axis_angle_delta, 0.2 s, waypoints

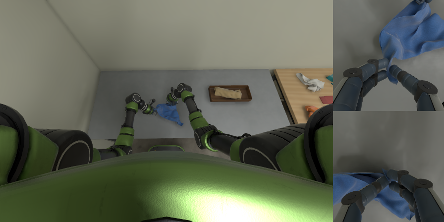R 509 -44 886, 6 1 -100, 14 -99 0, 0, tips 0 -7 146, 12 6 147, -12 7 147. L 440 103 904, 26 -24 -93, -70 -72 -1, 0, tips 0 10 146, 12 -7 147, -12 -8 147. Base. Head 0 69. Camera 89 0 1802, 36 0 -93, 0 -100 0

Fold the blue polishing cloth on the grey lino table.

right position: -0.7 -1.6 1.4; rotation: -0.01 -0.34 -0.94 4.8; gripper: 0.0; thumb: 0.0 1.0 -0.5; index: 0.0 -0.8 -0.3; middle: 0.0 -0.8 -0.3
left position: 0.2 0.1 0.8; rotation: 0.82 -0.17 -0.55 8.2; thumb: 0.0 -1.1 -0.5; index: 0.0 0.8 -0.4; middle: 0.0 0.9 -0.4
base: 0.0 0.0 0.0
head: 0.1 0.0
